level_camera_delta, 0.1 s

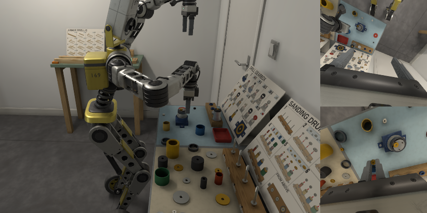R 134 496 1005, 0 100 -1, 11 1 99, 12. L 139 161 1230, 0 100 0, -15 0 99, 110. Base. Camera 613, 0 43 90, 100 0 0

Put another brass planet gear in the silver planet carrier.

R499500549501496499488 L500500500500500500500 B500500500
